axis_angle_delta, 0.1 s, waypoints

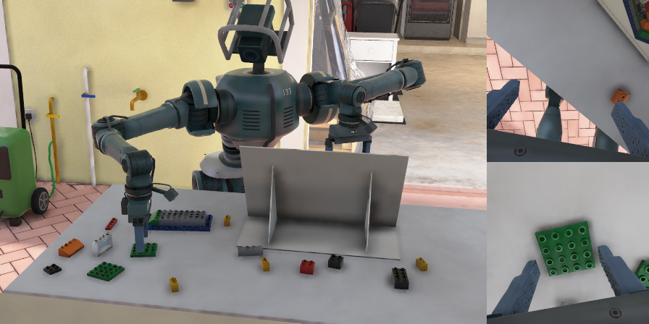R 459 -494 34, -1 0 -100, 95 -31 -1, 70. L 389 138 140, -1 -1 -100, 0 -100 1, 110. Base. Camera 1867 -756 737, -88 34 -33, 36 93 1

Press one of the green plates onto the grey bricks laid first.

right position: 0.1 0.4 -0.6; rotation: 0.09 -0.22 -0.97 0.2
left position: 0.0 0.0 0.0; rotation: 0.69 -0.72 -0.02 0.5
base: 0.0 0.0 0.0
